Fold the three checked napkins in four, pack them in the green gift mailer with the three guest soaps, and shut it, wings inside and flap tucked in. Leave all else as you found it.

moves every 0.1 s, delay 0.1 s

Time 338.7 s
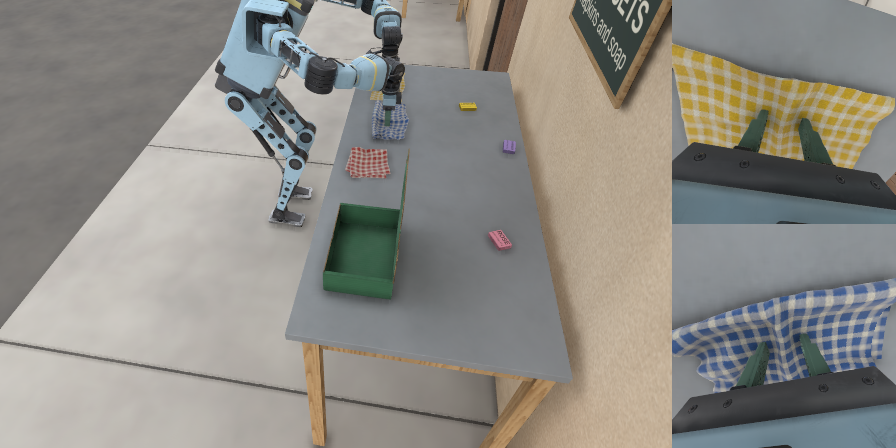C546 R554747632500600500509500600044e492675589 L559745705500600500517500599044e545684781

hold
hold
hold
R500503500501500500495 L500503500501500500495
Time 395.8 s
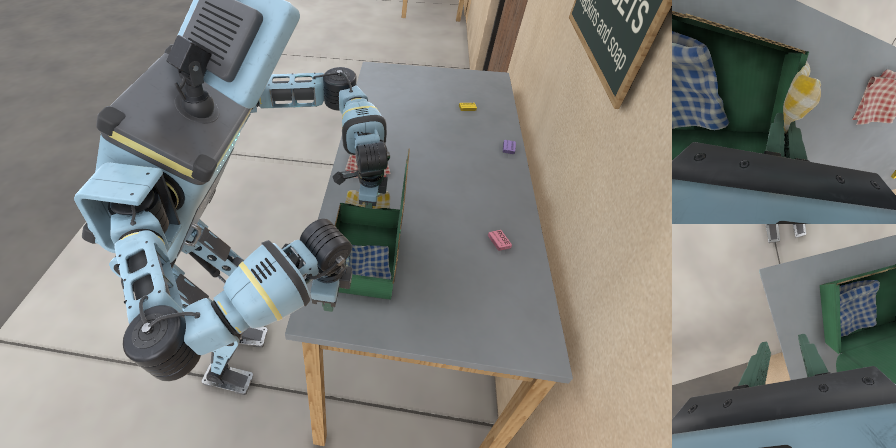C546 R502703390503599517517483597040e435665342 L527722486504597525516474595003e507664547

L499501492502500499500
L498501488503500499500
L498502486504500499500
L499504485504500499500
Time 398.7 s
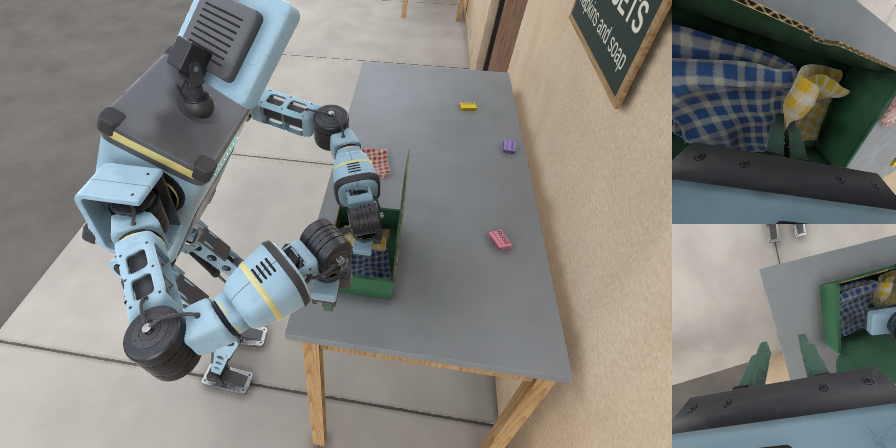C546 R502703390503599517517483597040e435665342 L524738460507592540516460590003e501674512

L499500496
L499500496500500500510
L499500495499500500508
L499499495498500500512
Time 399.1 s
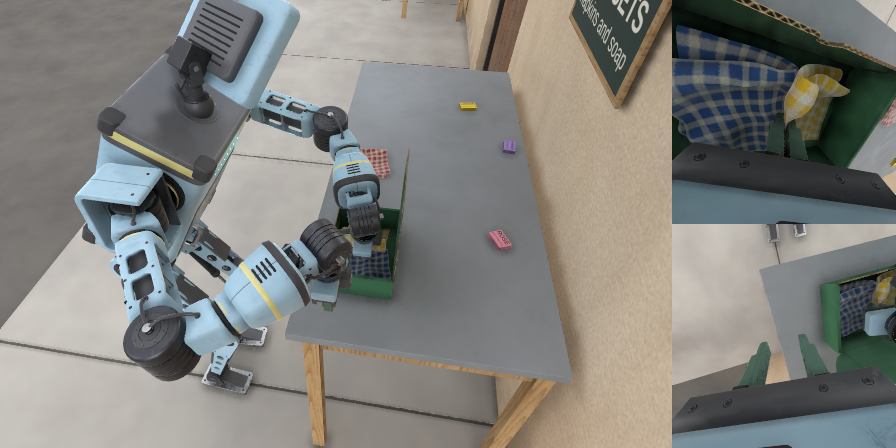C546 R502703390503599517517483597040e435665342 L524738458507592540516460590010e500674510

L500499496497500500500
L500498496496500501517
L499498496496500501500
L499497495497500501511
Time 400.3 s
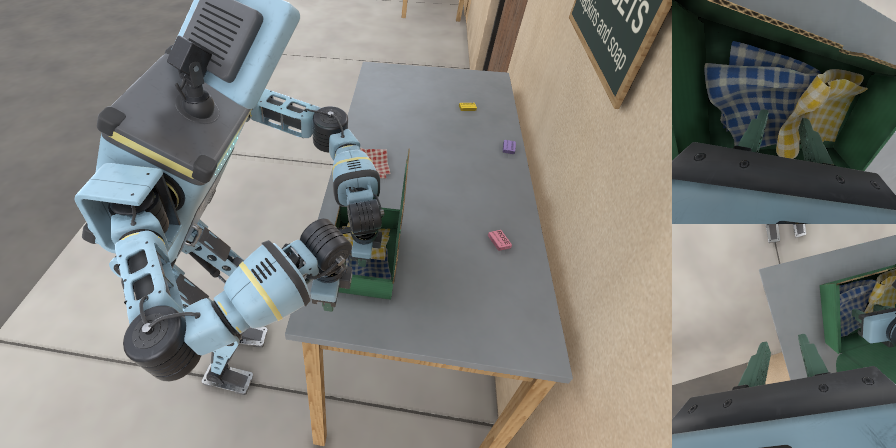C546 R502703390503599517517483597040e435665342 L522736449505596526516474595044e500674509

L498498491497500501500
L498497494496500500500
L499493497496500500500
L499489498497500501500
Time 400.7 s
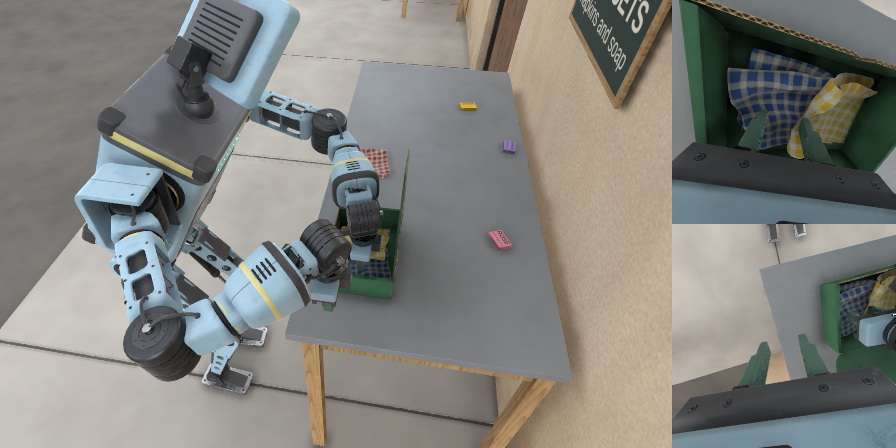C546 R502703390503599517517483597040e435665342 L521735445504598521517479596044e499674508

L498483499497500501500
L497478499497500500500e504486507
L497477500497500500500
L497478500497500501500
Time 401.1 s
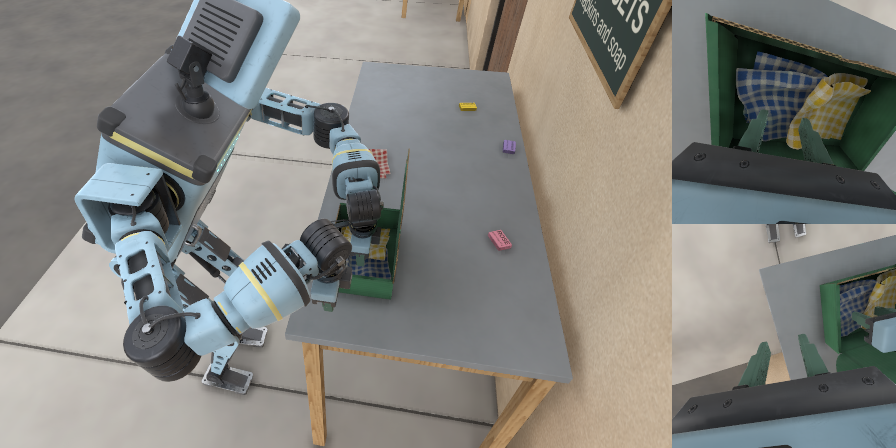C546 R502703390503599517517483597040e435665342 L520728444503599516517483597044e501670511

L498481501497500501500
L498484503497500501503
L498484506497500501500
L499485509497500501500
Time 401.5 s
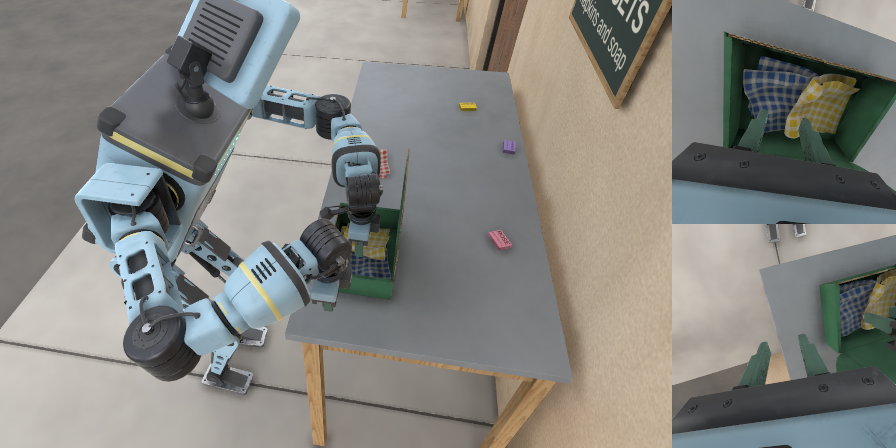C546 R502703390503599517517483597040e435665342 L519720445502599511517488598047e502666515

L500486511497500501500
L501486514498500500500
L501486517498500500500
L501487519497500501500e505493525
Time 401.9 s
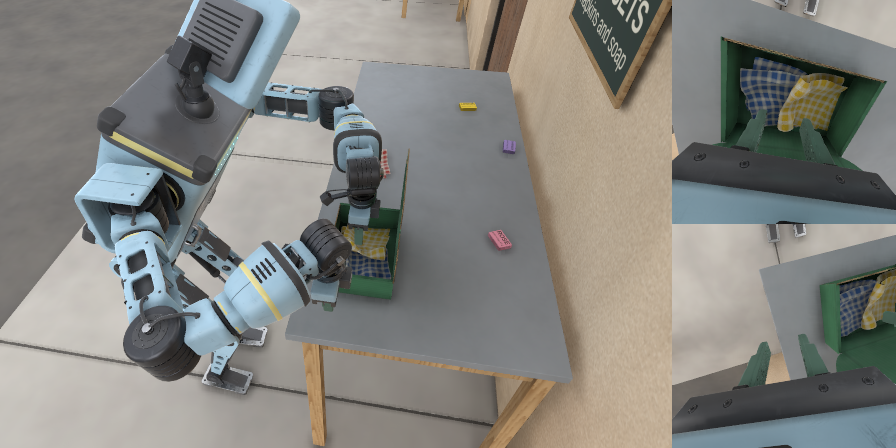C546 R502703390503599517517483597040e435665342 L519713450502600507517493598047e504664522

L502488521497500501500
L502489523497500501503
L502490524497500501500
L502491524497499501500
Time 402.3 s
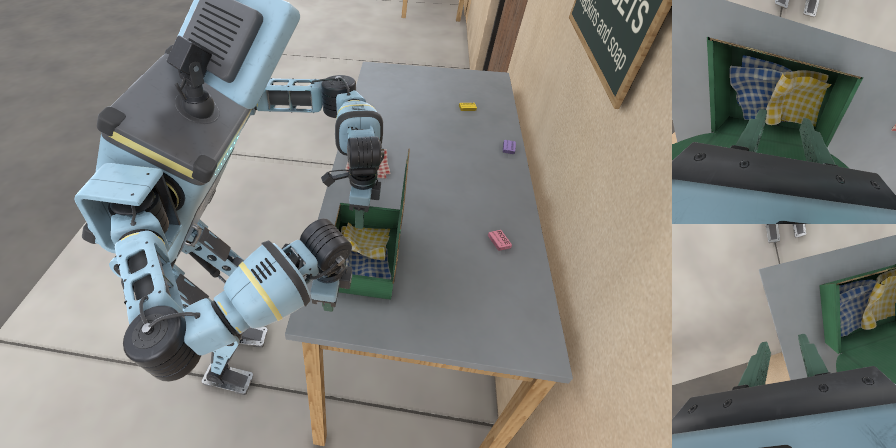C546 R502703390503599517517483597040e435665342 L520708459501600503518497598050e506662534

L501494515
L501498505500500500500
hold
hold
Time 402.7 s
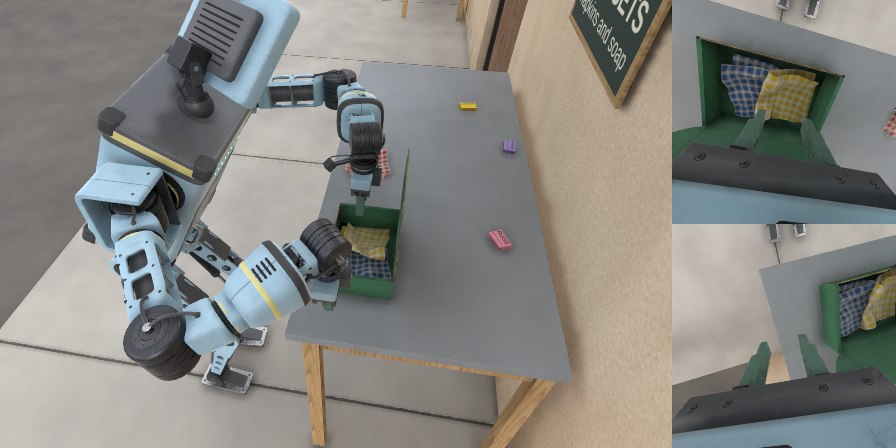C546 R502703391503599517517483597040e435665342 L520705466500600500517500599050e507662542

L500500505
L501500511
L503501521
L503501530500500500503e498498530
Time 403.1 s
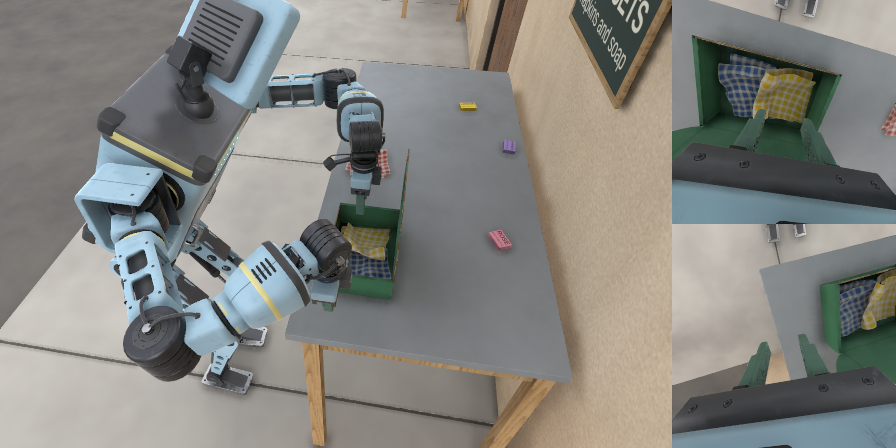C546 R502703390503599517517483597040e435665342 L520705468500600500517500599050e507662544

L504501538
L505501542
L505502544
L505501543
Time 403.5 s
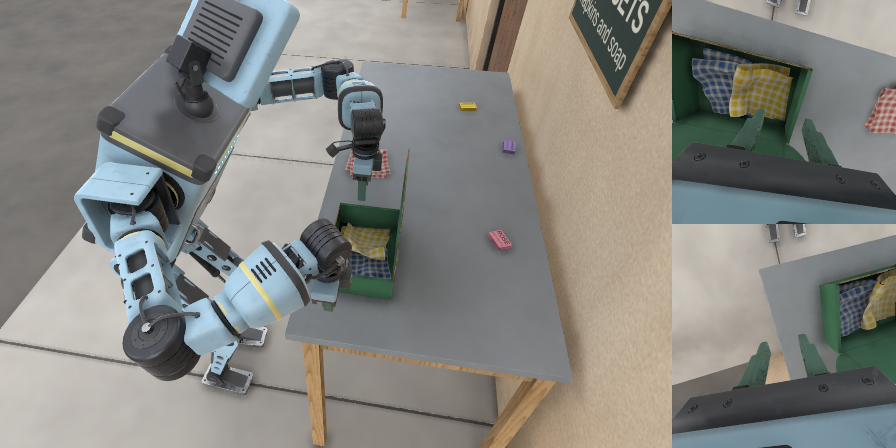C546 R502703390503599517517483597040e435665343 L522705484500600500517500599053e505662559

L505501543
L506502543501500500503
L506503542
L506503541e484500533
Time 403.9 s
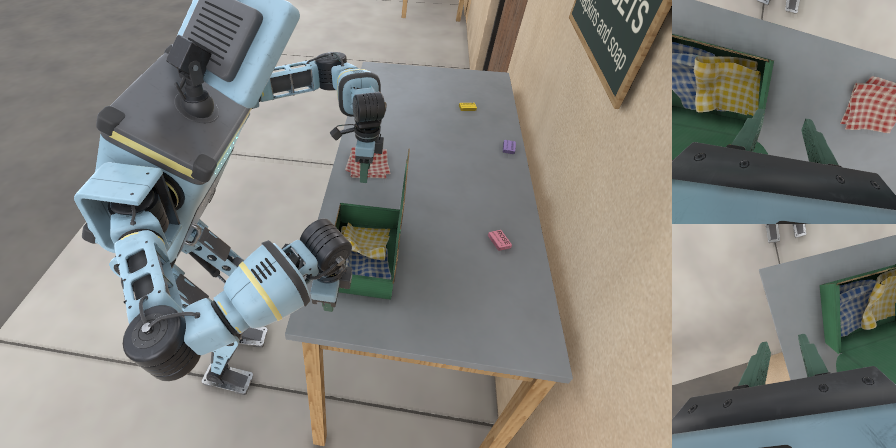C546 R502703390503599517517483597040e435665342 L525706503500600500517500599053e500664576

L506503541e483499531
L507503541e482501529
L507503541
L507505541
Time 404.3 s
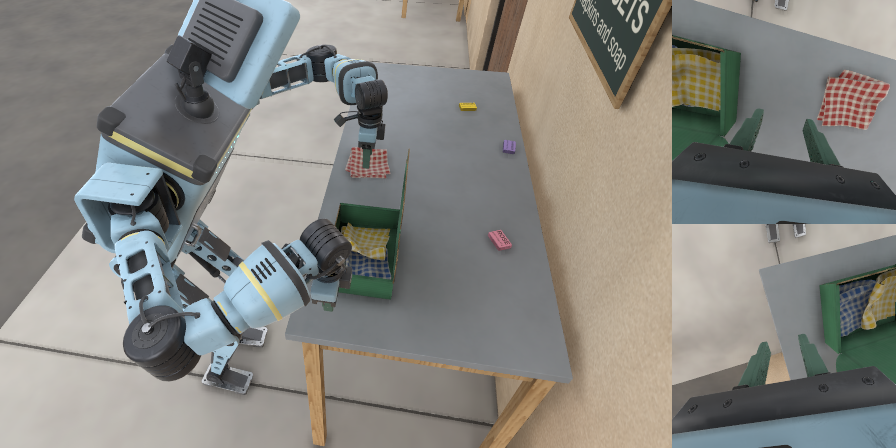C546 R502703390503598517517483597040e435665342 L527707521500600500517500599056e492664590

L507507540
L507508540
L507510539
L507512539
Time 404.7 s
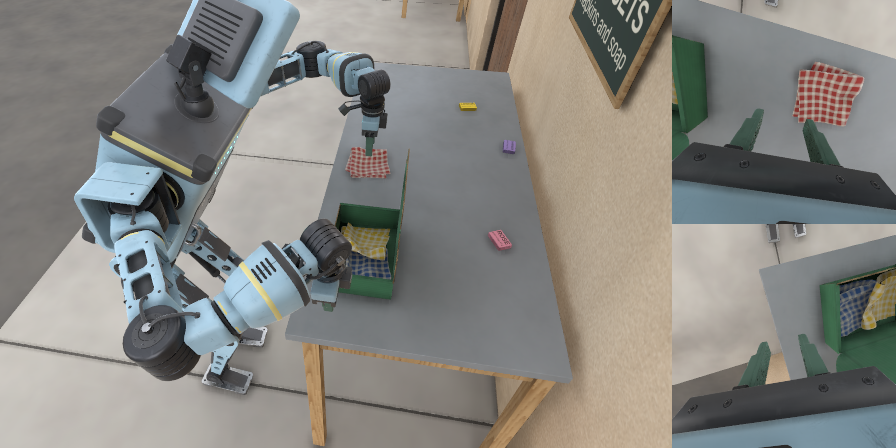C546 R502703390503599517517483597040e435665342 L530710539500600500517500599056e483666600

L508513539
L508514539
L508515538e484500513
L507515537
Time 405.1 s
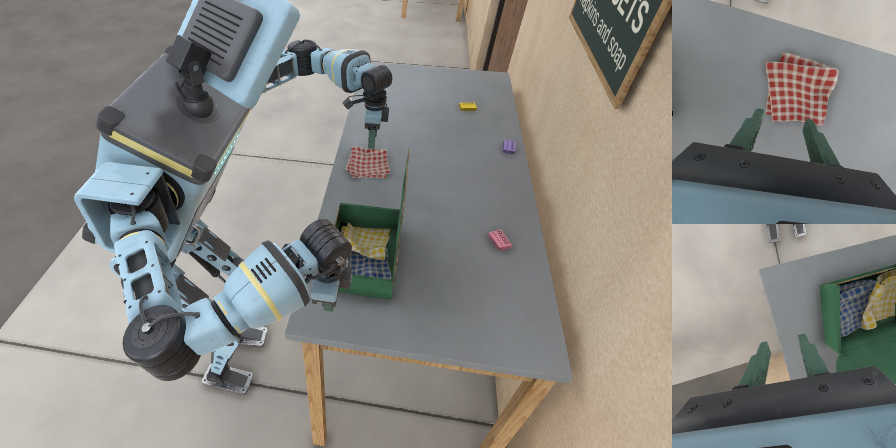C546 R502703390503599517517483597040e435665342 L534716557500600500517500599056e476669608

L507514533
L506513528
L505509520
L503505512
